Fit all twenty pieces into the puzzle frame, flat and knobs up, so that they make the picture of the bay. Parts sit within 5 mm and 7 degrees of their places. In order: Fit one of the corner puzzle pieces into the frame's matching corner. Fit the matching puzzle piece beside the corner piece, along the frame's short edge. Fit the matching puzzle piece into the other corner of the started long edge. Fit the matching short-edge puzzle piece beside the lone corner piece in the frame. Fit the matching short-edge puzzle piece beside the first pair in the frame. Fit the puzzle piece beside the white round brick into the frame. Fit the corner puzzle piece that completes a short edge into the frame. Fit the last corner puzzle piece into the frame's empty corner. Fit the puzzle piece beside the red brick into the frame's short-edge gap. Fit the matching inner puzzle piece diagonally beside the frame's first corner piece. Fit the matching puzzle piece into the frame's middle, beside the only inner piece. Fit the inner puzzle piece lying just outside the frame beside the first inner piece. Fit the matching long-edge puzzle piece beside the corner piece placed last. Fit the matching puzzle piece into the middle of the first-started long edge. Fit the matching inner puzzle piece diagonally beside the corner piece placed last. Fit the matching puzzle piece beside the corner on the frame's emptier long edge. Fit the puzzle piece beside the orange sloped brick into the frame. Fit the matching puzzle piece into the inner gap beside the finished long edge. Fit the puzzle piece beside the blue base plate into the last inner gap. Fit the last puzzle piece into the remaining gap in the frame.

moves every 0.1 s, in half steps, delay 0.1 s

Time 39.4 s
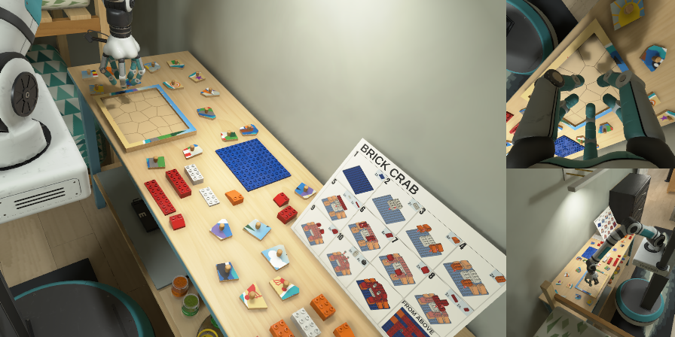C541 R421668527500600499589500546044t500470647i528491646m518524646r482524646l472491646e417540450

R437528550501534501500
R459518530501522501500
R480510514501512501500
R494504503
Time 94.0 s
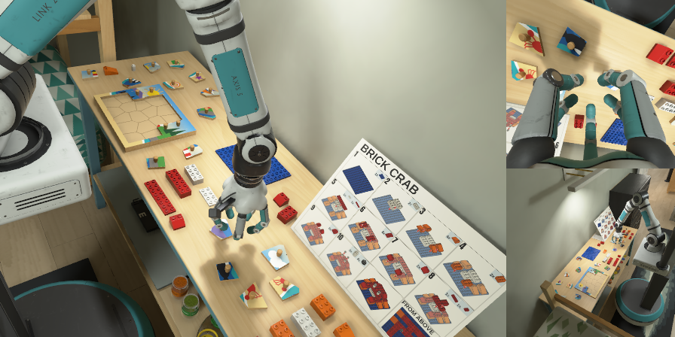C541 R522673392500600501493499600047t500469647i530491646m519526646r482525646l471491646e473524385

R508504483497486500500
hold
hold
hold
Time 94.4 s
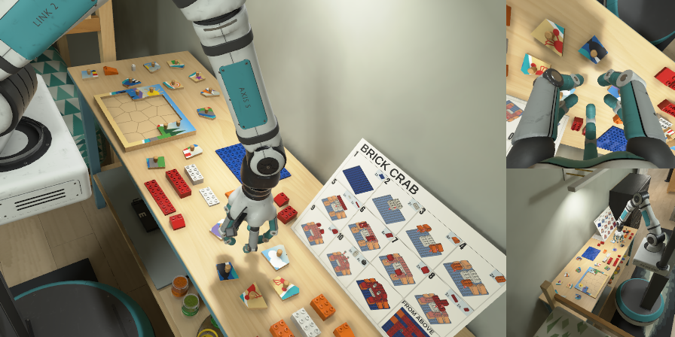C541 R524674389500600500483500599047t500469647i530491646m519526646r482525646l471491646e473525384

hold
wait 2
R499502501
hold
hold
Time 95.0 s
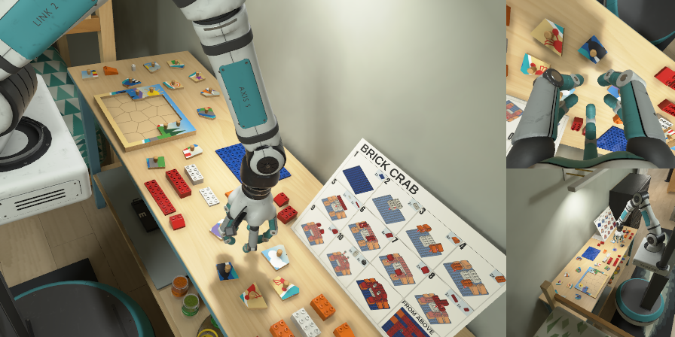C541 R524674389500600500483500599047t500469647i530491646m519526646r482525646l471491646e473525384

hold
R491506486501498499500t500503500i497500500m499498500r501498500l502500500
R481514471t500505500i496501500m498497500r502496500l504501500
R474524458500498500500t500505500i496501500r503496500
R471534452t500505500i496502500m498497500r503496500l504501500
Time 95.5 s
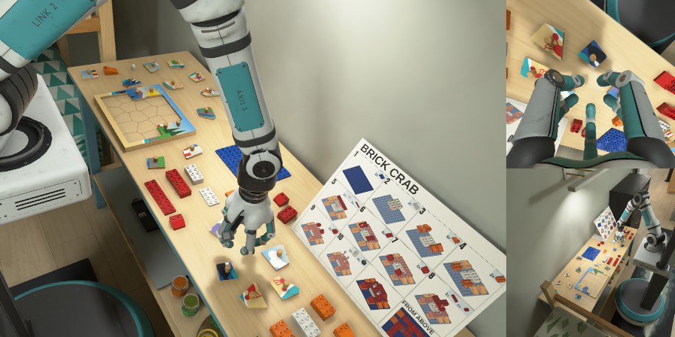C541 R522675386500600500482500598043t500471647i528491646m518524646r483524646l472491646e473525382

R475542459500498500500t500505500i496502500m498497500r503496500l504501500
R484544473t500505500i496501500m498497500r503496500l504501500
R491542489t500505500i495501500m498497500r503496500l504502500
R496536496t500505500i495501500m498497500r503496500l504502500
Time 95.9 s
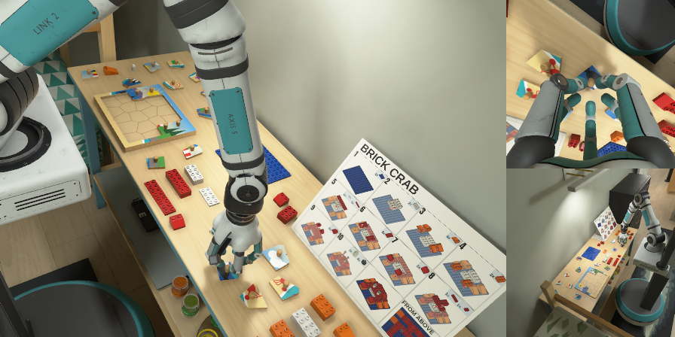C541 R517683378500600500481500598032t500478647i523493646m515521646r486519647l477492646e478529378

R499526499t500505500i495502500m498497500r503496500l504502500
R499518499t500505500i495502500m497497500r503496500l505501500
Rt500505500i495502500m497497500r503496500l505501500
Rt500505500i495502500m497496500r503496500l505501500
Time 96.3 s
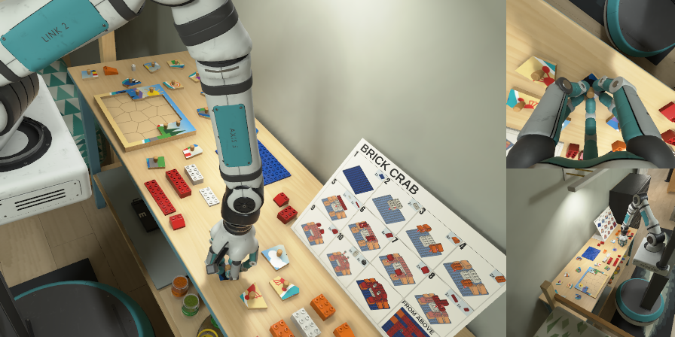C541 R517690378500600500481500598020t500485647i517495647m512517646r490514647l482494647e481533378

Rt500505500i495502500m498496500r503495500l505502500
Rt500505500i495502500m498496500r503495500l505502500
Rt500500499i494502499m497496500r501499499l505502499
Rt500500499i499500499m497496500l506502499
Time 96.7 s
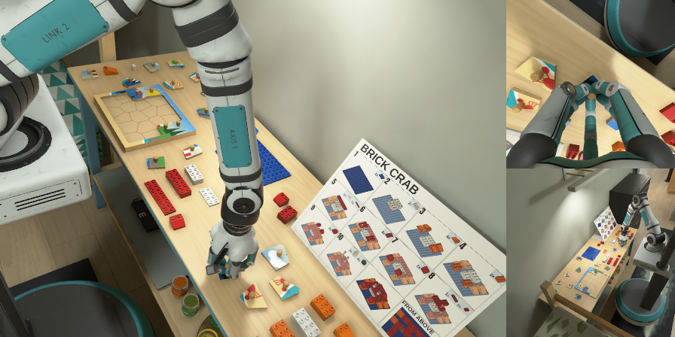C541 R517689378500600500481500598012t500489648i513496648m510513647r492511648l487496647e481533378

Rm497496500l506502500
Rt500505498i493502497m498497498r505494497l505501497
R500500500t500509496i487504494m494492494r508489494l510503493
R500486500t500510495i486505492m493491492r508488493l512503491
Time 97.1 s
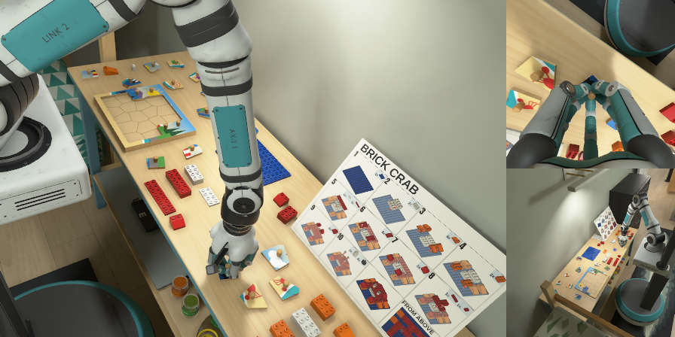C541 R517689378500600500481500598010t500489647i512496647m509512647r492511647l489497648e481533378

R497466500
R493446504500502500500l510504493
R486434514501508501500m494491494
R472440540500522500500r508490493
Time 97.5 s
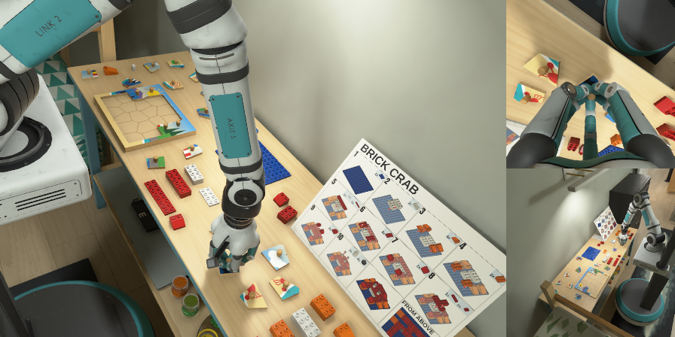C541 R517682378500600500482500598009t500490647i511497647m508511646r492510647l489497647e477528378

R454456564500536500500i486504492r509489492l511504493
R436476589500550500500t500510494i485504491m493489492r510488491l513505492
R425492603501560501500t500511494i484505490m492488492r511487490l514505491
R421500610501562501500i483505490m491488491r511486490l515506491
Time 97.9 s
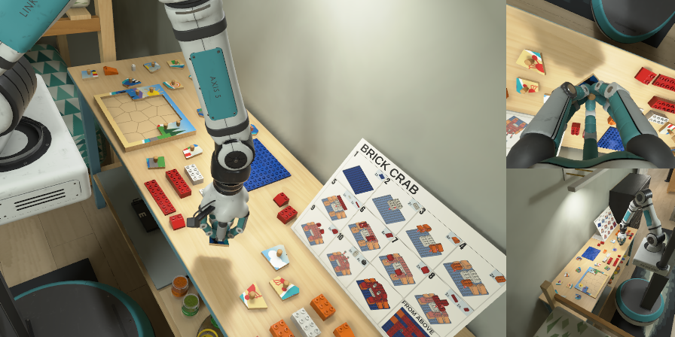C541 R508672391500600500507500600009t500490647i511497647m508511646r492510647l490497646e465519385

R421500610501562501500
R422500609501562501500
R424500607503562500500
R424500607503562500500
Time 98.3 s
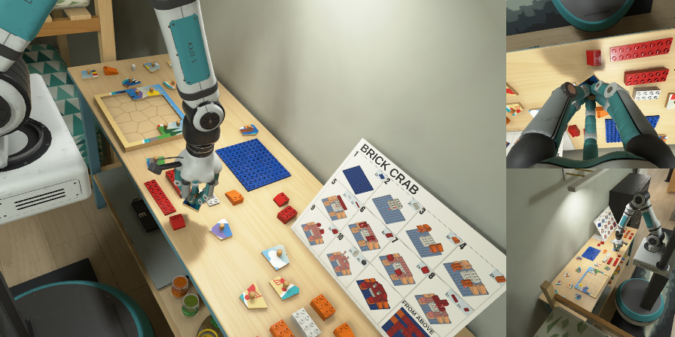C541 R491672415500600499551501586008t500490647i511497647m508511646r492510647l490497647e457516399

R422500609501562501500
R424500610501562501500
R424500610501562501500
R422500609503564500500
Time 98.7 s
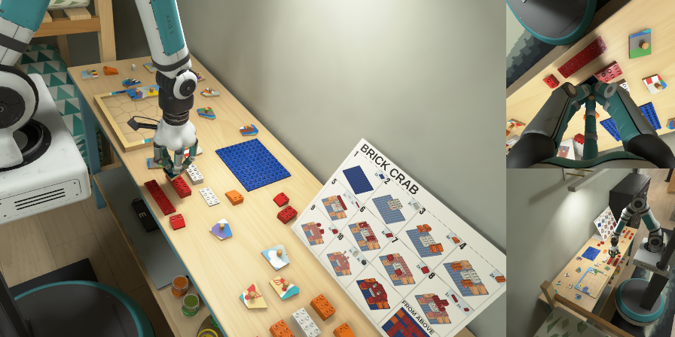C541 R475671439500600499584500554008t500490647i511497647m508511646r492510647l490497647e448516412

R423500612503564500500
R420500614503564503500
R420500614503566503500
R421500616501566501500
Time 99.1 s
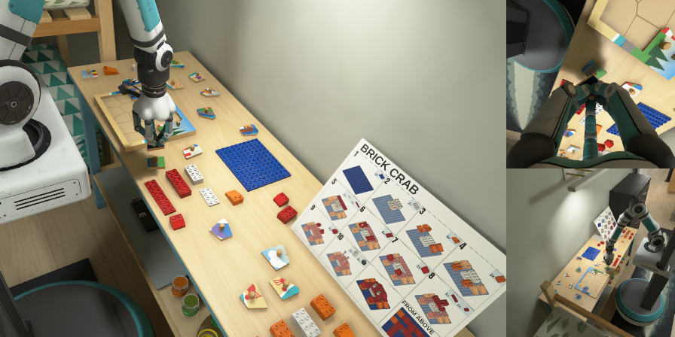C541 R458671463500600499599500510008t500490647i511497647m508511646r492510647l490497647e437518424

R421500616501566501500
R420498614503566500500
R420498614503566500500
R420498614501564501500
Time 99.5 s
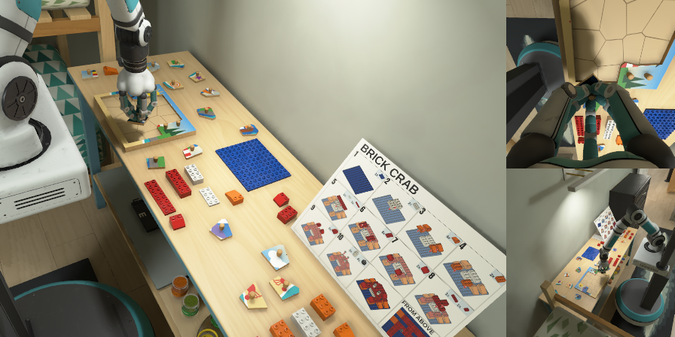C541 R441670489501600499592499462008t500490647i511497647m508511646r492510647l490497647e427524435

R421500613503564503500
R429500602503558500500
R440498584501550501500
R457498559501536501500
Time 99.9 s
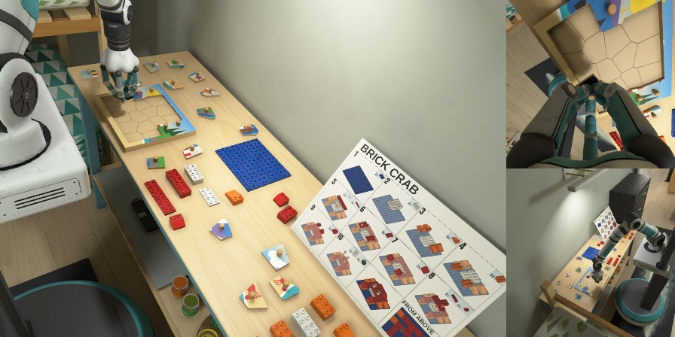C541 R425670513500600499566499425008t500490647i511497647m508511646r492510647l490497647e419533445

R476500530503520500500
R490500510503508500500t500510494i486505491m493489492r510489492l512506491
Rt500508495i488505493m495491494r508491493l510505493
Rm494491494
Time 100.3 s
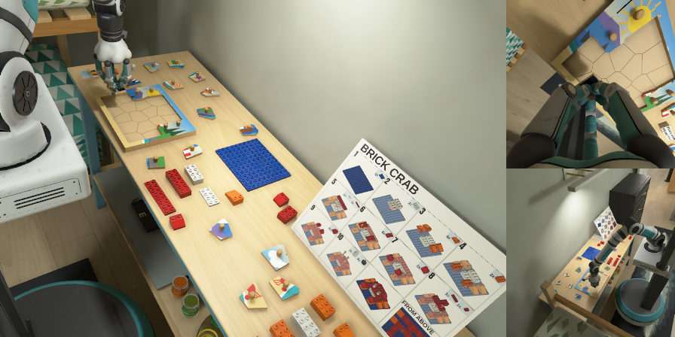C541 R418670522500600500551500414009t500490646i511497647m508511646r493511647l490497646e416537448

R501502499
Rr509489493
R500504506
R500508517
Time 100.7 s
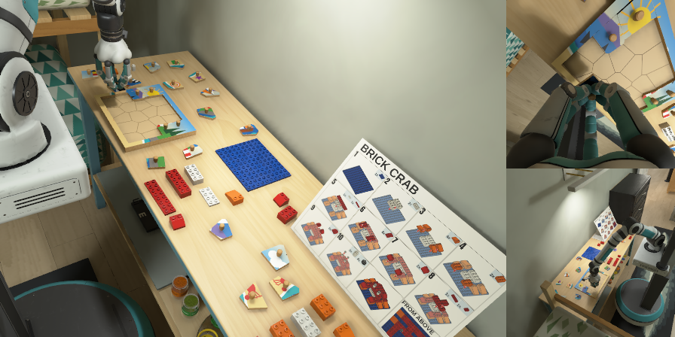C541 R418670522500600500551500414009t500490646i511498647m508512646r492511647l490498646e416537449

R502520533
R504534545500498500500
R502542547
R501544537
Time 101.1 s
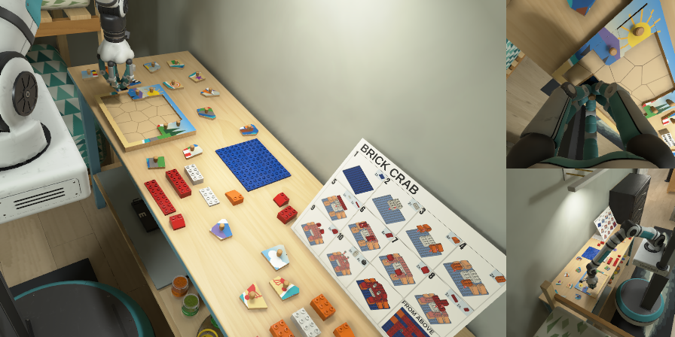C541 R419674529500600500552500414009t500490646i511498647m508512646r493511647l490498646e416544453

R500540520i487504492m493490493
R500534506
R500526500
R499520499
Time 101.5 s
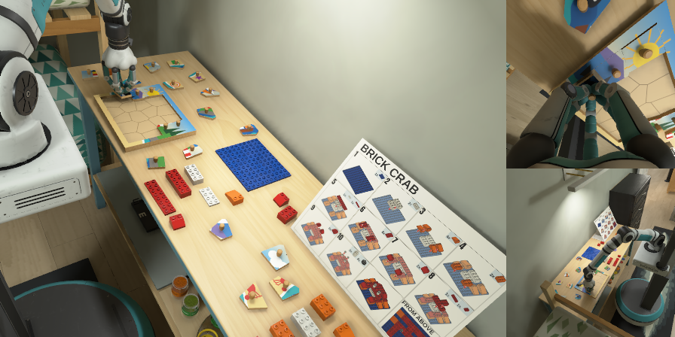C541 R419683534500600500552500414009t500490646i511497647m508512646r493511647l490498646e417554459

R500514500
R500510500
R501506501
R500504503
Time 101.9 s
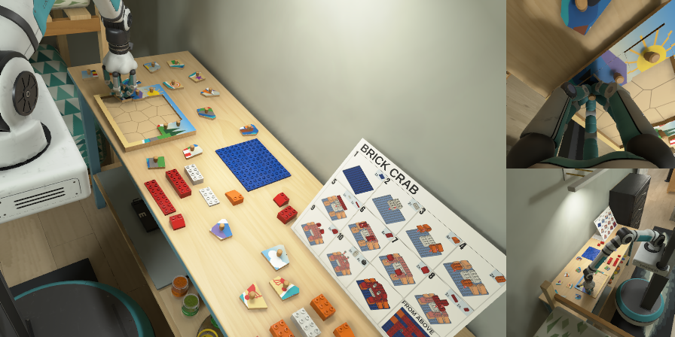C541 R419686535500600500552500414009t500490646i511497647m508512646r493511647l490498646e417556459

hold
hold
Rt500508495i486505492m492489492l511505493
R499500501500500500500t500504498i493502497m496494497r505494497l506502497
R499498501t500499500i500499500m501500500r500499500l500499500
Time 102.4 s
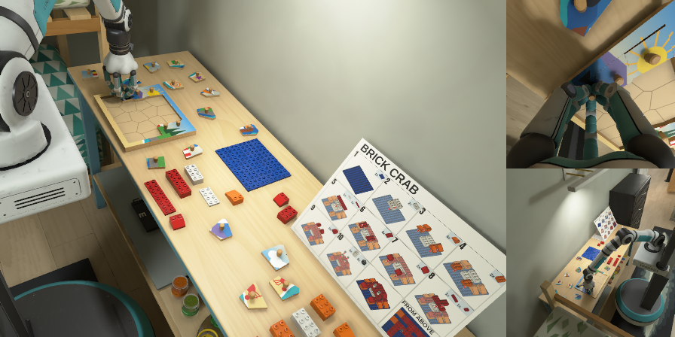C541 R419686535500600500552500414009t500491646i511498647m508512646r493511648l490498646e417557460

Rr500500499l499500500
Ri501500499m500500499r500500499
Rt500499499i501500499m500500499r500500499l499500499
R500500497t500498500i502500500m501501500r499501500l499499500
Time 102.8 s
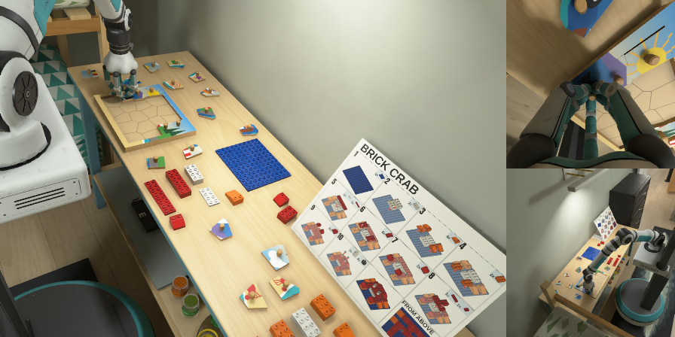C541 R419686536500600500552500414013t500489646i513497648m510513647r491513648l488497647e417557460

Rt500494500i505498500m503504500r497503499l495498500
Rt500491501i508497500m505507500r495506499l492497500
R500496497t500489501i509496500m506509500r495507499l490496500
R500490497t500488500i510495500m507509500r494508500l489496500
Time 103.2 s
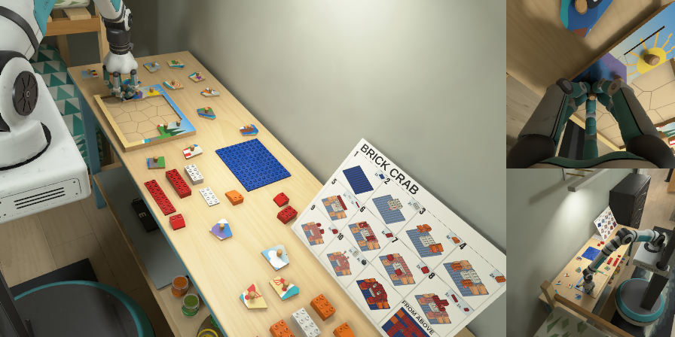C541 R419686536500600500552500414022t500483646i517496647m512517646r489516647l484496646e417557460

R500472497t500489500i510496500m506509500r494508500l489496500
R504454496m504505500r496505500
R518444490m501502500
R541446481500498500500m500499500
